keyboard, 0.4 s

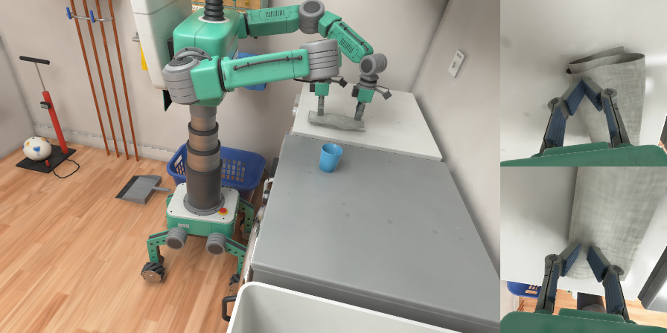R 332 572 1159, 15 99 -3, -20 0 -98, 13. L 480 575 1134, 2 100 -1, -21 0 -98, 0. Base. Camera 1455, 5 60 80, 100 -7 0

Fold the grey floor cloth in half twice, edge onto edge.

R> d2 r2 w9 x13 L> d3 r1 w12
